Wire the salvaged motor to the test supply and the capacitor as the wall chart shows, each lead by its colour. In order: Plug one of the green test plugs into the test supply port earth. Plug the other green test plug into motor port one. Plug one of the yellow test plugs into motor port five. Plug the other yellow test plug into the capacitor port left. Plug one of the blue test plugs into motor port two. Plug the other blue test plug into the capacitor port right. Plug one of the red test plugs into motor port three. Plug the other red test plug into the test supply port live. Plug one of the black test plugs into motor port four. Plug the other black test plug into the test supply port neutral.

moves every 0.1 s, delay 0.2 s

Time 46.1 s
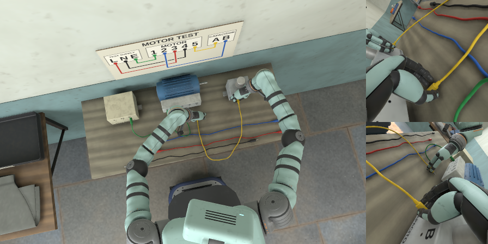C577 R557854360501600497403500476006t513532603i518551605m503551605e601800302 L508867341499600509401501484018t512476604i518446605m503445605e444816276

L499501500t501501500
L499501499498500500500
hold
L498501499500500500500
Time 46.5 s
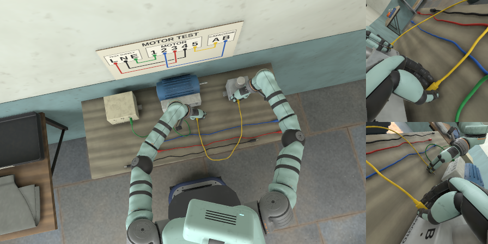C577 R557854360501600497403500476006t513532603i518551605m503551605e601800302 L508867341501600500401501488018t512476604i518446605m503445605e449814279

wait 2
Lt501496500i500505500m500505500
hold
L499501499t500496500i500506500m500505500
Lt500495500i500506500m500505500
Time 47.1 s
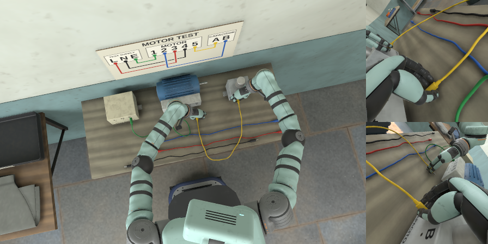C577 R557854360501600497403500476006t513532603i518551605m503551605e601800302 L508867341501600500401501488015t512475604i518447606m503447605e449813279

Lt500495500i500506500m500505500
Lt500496500i500506500m500506500
Lt500494498i499504498m500501499
Lt501487496i499507497m500502498
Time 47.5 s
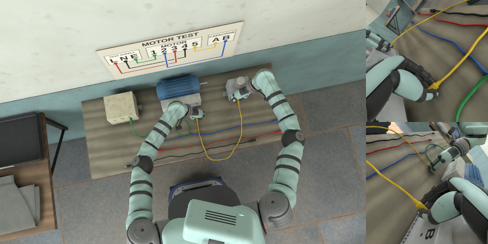C577 R557854360501600497403500476006t513532603i518551605m503551605e601800302 L508867341500600500401500488009t513474605i518453606m503452606e449813279

Lt502480493i499510495m501504497
Lt502479492i499510495
L500498499i499511495m500506498
L501491498t502480493
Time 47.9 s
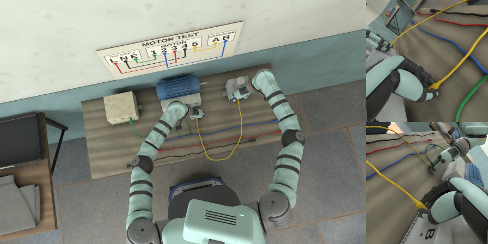C577 R557854360501600497403500476006t513532603i518551605m503551605e601800302 L508867341500600500401500488007t513473605i518454605m504453605e449813279

L501482498501498500500i499512495m500507497
L502476498501495500500
Rt500512495 L503475498500495500500
L503477498500496500500
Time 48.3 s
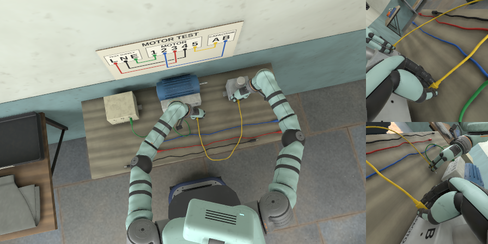C577 R557854360501600497403500476006t513532603i518551605m503551605e601800302 L509862341500600500401500486006t512472604i517453605m503453606e445812279

L502483498
hold
hold
hold
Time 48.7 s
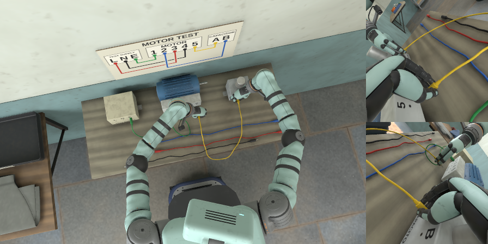C577 R557854360501600497403500476006t513532603i518551605m503551605e601800302 L510854341500600501402500481006t512472605i517453605m503453606e443810280

L499498504500499500500
L499497508
L499497508
L499497506501499500500
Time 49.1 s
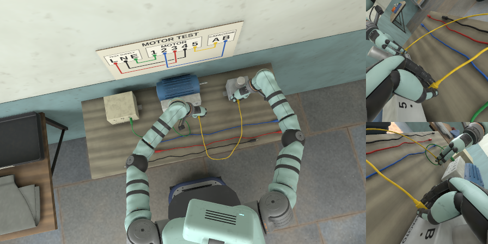C577 R557854360501600497403500476006t513532603i518551605m503551605e601800302 L510854342500600500402500480006t512472605i517453605m503453606e445809281

L499498503
hold
hold
hold
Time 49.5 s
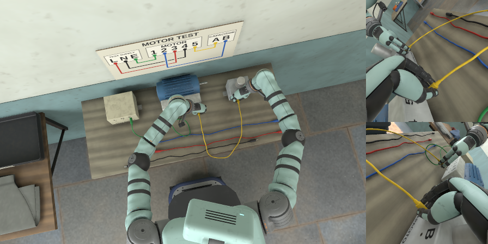C577 R557854360501600497403500476006t513532603i518551605m503551605e601800302 L510853345500600501402500479006t512472605i517453605m503453606e446808281

hold
hold
L499498498
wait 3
L499499502
L499499505
